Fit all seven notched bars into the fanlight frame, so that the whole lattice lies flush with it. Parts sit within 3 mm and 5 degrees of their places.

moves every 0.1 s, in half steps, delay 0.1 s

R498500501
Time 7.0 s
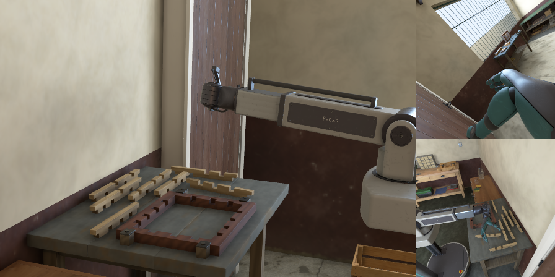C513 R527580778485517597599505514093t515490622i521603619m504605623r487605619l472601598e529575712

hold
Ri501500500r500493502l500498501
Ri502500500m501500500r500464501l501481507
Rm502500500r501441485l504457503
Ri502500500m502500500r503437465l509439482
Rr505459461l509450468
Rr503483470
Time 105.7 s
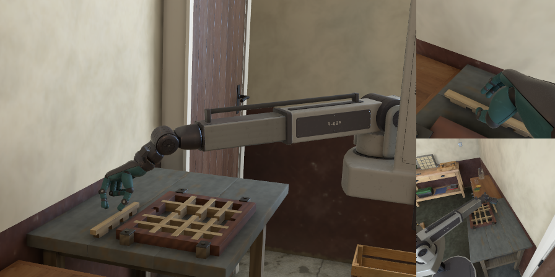C513 R440642648486591462406500535031t515525622i524571623m506571623r491531578l482532570e498595668

R497532502
R498540501t500501500i500501500m500498500
R499536503500502500500t500504500i500498500m500495500
R499526503m500495500
R499514503t500504500m500495500
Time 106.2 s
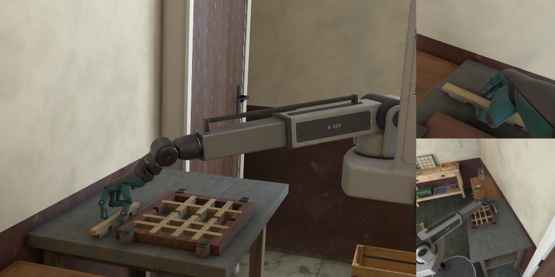C513 R440651648486591462406500535026t515527622i524569623m506567623r491531578l482532570e498602668

R501506502t500504500i500498500m500495500
R501502502i500498500m500495500
R499502503t500504500m500495500
Rt500504500i500498500m500497500
Rt500499500i500498500m500500499
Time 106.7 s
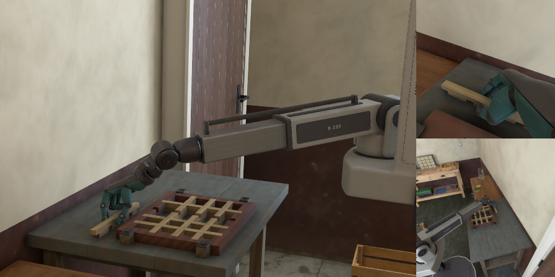C513 R440652648486591462406500535018t515531622i524567623m506562624r491531578l482532570e498603668

hold
Ri500498501
Ri500498500
Ri500496500
Ri500495499m500501500
hold
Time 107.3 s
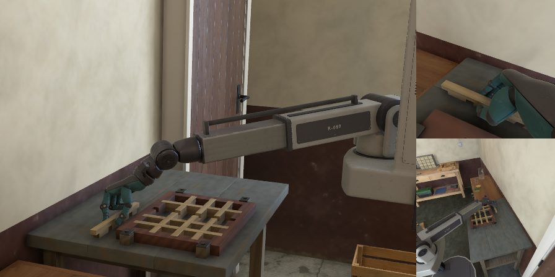C513 R440652648486591462406500535018t515530622i524563623m506562622r491531578l482532570e498603668

Ri500497499
Rt500504499i499501500m500499500
Rt501511497i499499500m500496499r500499497l501500498
Rt502516495i498495499m499493498r500499496l501499496
Rt501515495i499492498m499493497r500499496l502499496
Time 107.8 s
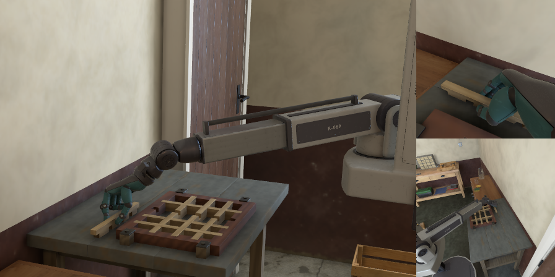C513 R440652648486591462406500535015t515532621i524562623m506562622r491531577l482532569e498603668

Ri499490498m499492497r500499496l502499496
Rm500492497r500499496l502500496
Rr500499496l501499496
Rr500499496l501499496
Rt502515495i498493498r500499496l500499496
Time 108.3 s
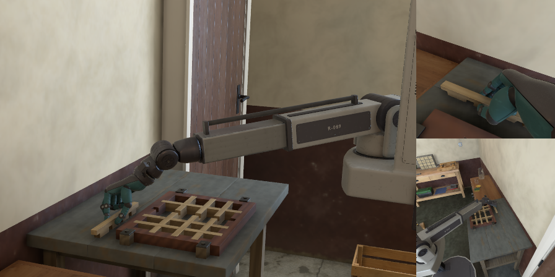C513 R440652648486591462406500535013t515532621i524560622m506561622r492529572l484531562e498603668

R498496501
R500482500r500499496
R501462502r500500496l500501498
R508438504502506499500
R517424507502514499500r500500496
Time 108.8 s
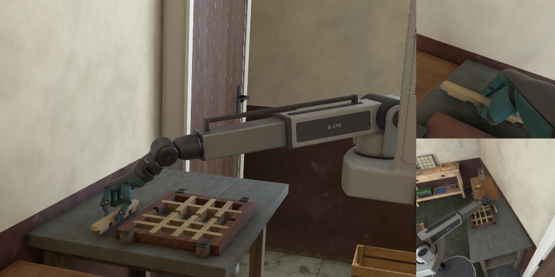C513 R440648647486591462407500535013t515532622i523560622m506561622r492528568l483530558e498600668

R531446510500524500500
R540474512500532500500
R542490512502538499500
R544496511502538499500
R545500513502538499500
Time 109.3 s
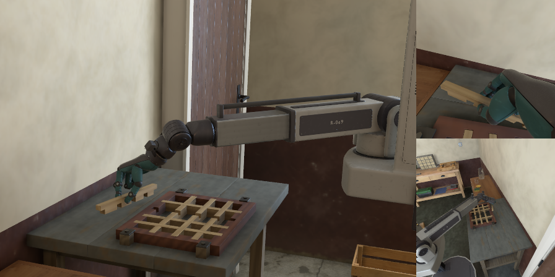C513 R449636650476592468420500560013t515532622i523560622m506561622r492528565l483531557e510590661

R545502513502538499500
R542502512502538499500
R544500511502540499500
R545500513501540497500
R545500513501538497500
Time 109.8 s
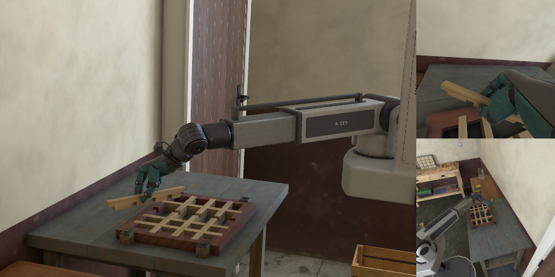C513 R460636653467592478443500582013t515532622i523560622m506561622r492528565l483531557e517590655

R542502512502538496500
R542502512502538496500
R542500512501538497500
R542500512501538497500
R542500512501540497500
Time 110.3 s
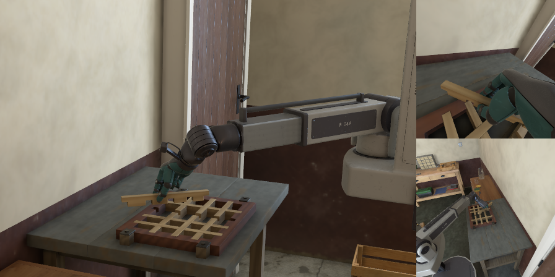C513 R473636657463593492479500598013t515532622i523560622m506561622r492528565l483531557e523589646

R542502512501540497500
R541502513501538497500
R541502513501538497500
R541506510501538497500
R538512510499534496500
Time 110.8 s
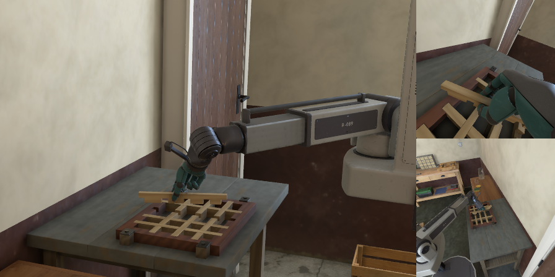C513 R485636660463593506515500599013t515532622i523560622m506561622r492528565l483531557e524590642

R526522509499526496500
R515528507499516498500
R506520505500508500500
R502506503
hold
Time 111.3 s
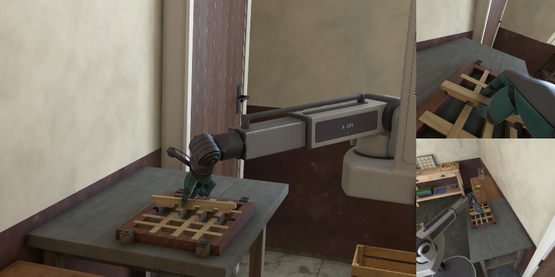C513 R490641662465593512532500595013t515532622i523560622m506561622r492528565l483531557e523593642

hold
R499500503499500498500
hold
hold
R500506500502502503500
R501512502505504507500
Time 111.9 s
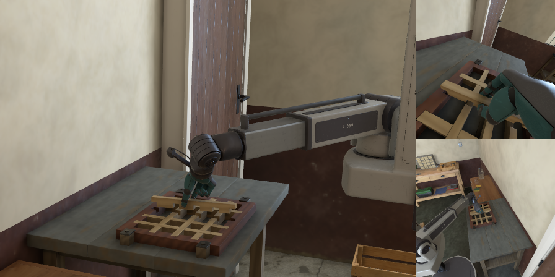C513 R491641662466593512532500595013t515532622i523560622m506561622r492528565l483531557e523594641

R499512503
R498512504499500503500
R499514503
R499516503500500500500
R498516501
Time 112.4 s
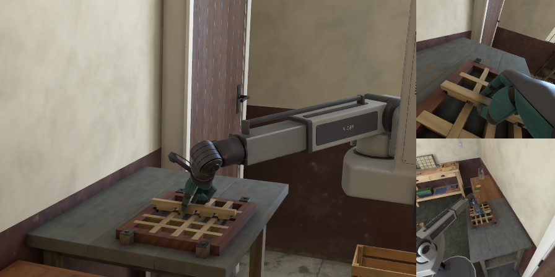C513 R491645661463592514534499594013t515532622i523560622m506561622r492528565l483531557e524598641

R498514501
R499512503
R499508503t501515495i500494499r500501498
R499504503
hold
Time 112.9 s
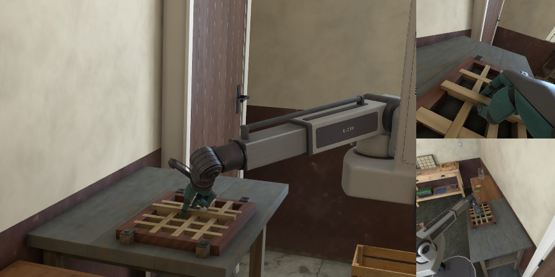C513 R491649662463592514534499594013t515532622i524560622m506561622r492529564l483531557e524601641

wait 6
R498502504
R495504503
hold
R500500500
hold
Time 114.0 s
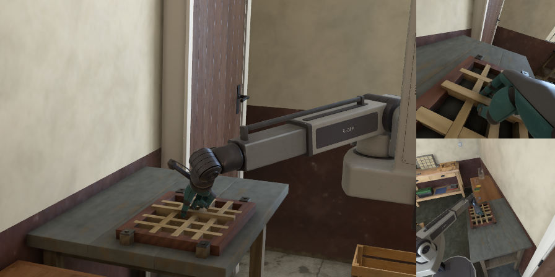C513 R490649662463592514534499594013t514532622i524560622m506561622r492529564l483531557e524601641

R501504502
R499506503
R499508503
R499508503
R498508501
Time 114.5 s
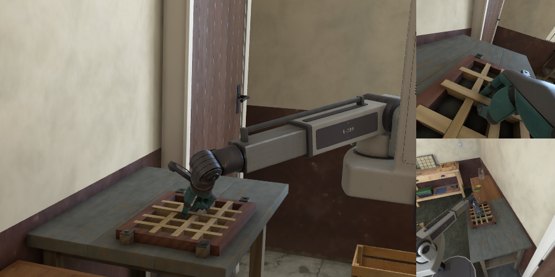C513 R491651662463592514534499594013t515532622i524560622m506561622r492529564l483531557e524603641

R498506501
R499506503
hold
R498500501
hold
hold
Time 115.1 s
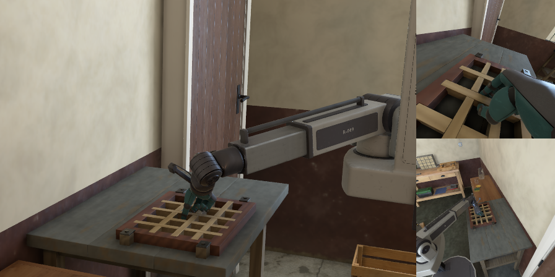C513 R491652661463592514534499594013t515532622i524560622m506561622r492529564l483531557e524603641

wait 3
R498500504t501512496i499495499
R498498504500502500500t500505499i500498500m500497499r500500499
Rt500499500i500501500m500501500r500500501
Rr499500500
Ri500501500m500501500r500500499
Rt500500499i500501500m500501500r500500499
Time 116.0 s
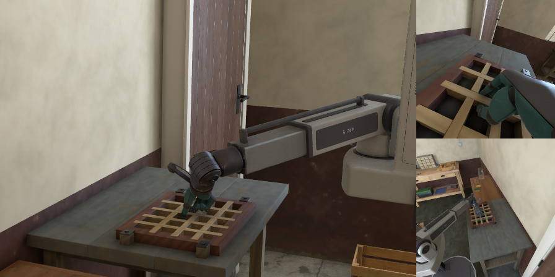C513 R490651662463592515534499594017t515530622i524562623m506562623r492529565l483531557e524603641

Rt500498500i500503501m500502500
Rt500496500i500504501m500504500
hold
Rt500498500i500504500r500500503l500500502
R498490501m500502500l500500509
R498474501t500501500i500502500r499501509l500500507
